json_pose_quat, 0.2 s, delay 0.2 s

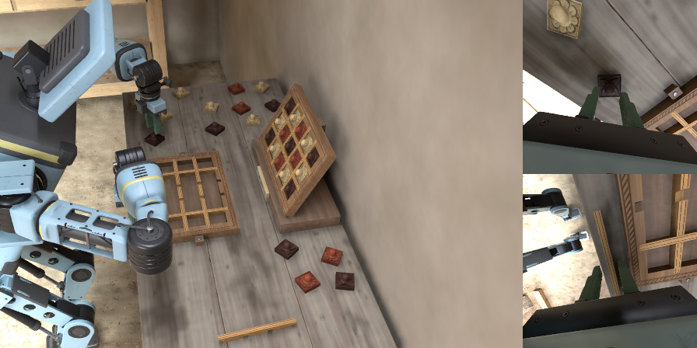R 337 -111 51, 0 0 -100, 100 0 0, 30. L 410 304 58, 0 0 -100, 48 -88 0, 36. Base. Camera 385 -1309 1238, 18 73 -66, 98 -22 3
{"right": {"position": [0.337, -0.111, 0.051], "rotation": [0.000, 0.708, 0.706, -0.001], "gripper": 0.030}, "left": {"position": [0.410, 0.304, 0.058], "rotation": [0.001, -0.969, -0.249, 0.000], "gripper": 0.036}, "base": [0.000, 0.000, 0.000]}

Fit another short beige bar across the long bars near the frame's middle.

{"right": {"position": [0.336, -0.110, 0.019], "rotation": [0.003, 0.708, 0.706, -0.004]}, "left": {"position": [0.411, 0.304, 0.058]}}
